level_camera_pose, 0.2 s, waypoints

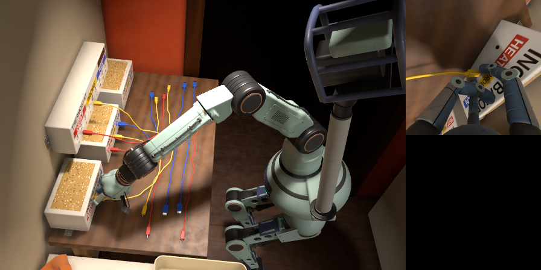R -246 1092 683, -54 84 4, -84 -54 7, 33, tips 0 28 102, 18 11 146, -20 12 144. Base. Camera 1129, 5 74 67, 100 -7 0
R438773421446584504416446507033t500500500i500500500m500500500 B500500500

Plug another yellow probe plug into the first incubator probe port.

R439771421446584504416446508038i500507501m499503501
